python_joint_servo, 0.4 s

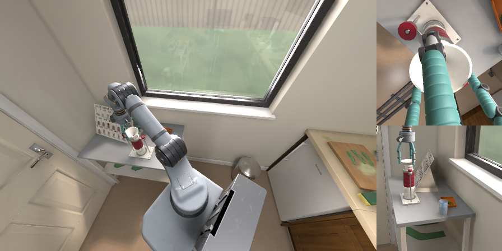R joints 25 -20 51 77 -16 61 -50, 652 -105 278, 0 0 -100, 47 -88 0, 95. Torso joints 937. Base. Camera -13 106 989, 40 -53 -75, -80 -60 0
arm.servo_j([0.436, -0.348, 0.889, 1.338, -0.284, 1.071, -0.868])
arm.gripper.move(0.095)
torso.move(0.937)
base.move(0.000, 0.000, 0.000)

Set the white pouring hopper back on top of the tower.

arm.servo_j([0.438, -0.349, 0.893, 1.341, -0.280, 1.061, -0.865])
arm.gripper.move(0.110)
